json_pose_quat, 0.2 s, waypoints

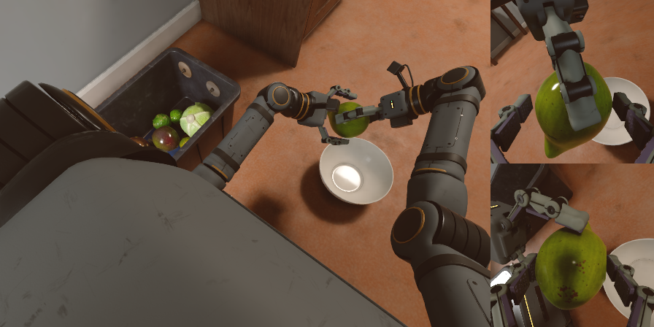R 563 44 344, -24 61 -75, 71 -42 -57, 91. L 566 42 344, 56 -73 -39, -81 -40 -42, 106. Camera 101 36 911, 32 24 -91, 60 -80 0
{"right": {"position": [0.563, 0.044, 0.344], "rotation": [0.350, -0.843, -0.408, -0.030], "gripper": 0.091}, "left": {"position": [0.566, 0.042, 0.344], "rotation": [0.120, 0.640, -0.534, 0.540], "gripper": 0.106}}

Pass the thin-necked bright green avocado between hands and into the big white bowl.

{"right": {"position": [0.564, 0.044, 0.346], "rotation": [0.351, -0.842, -0.408, -0.030], "gripper": 0.088}, "left": {"position": [0.562, 0.047, 0.346]}}
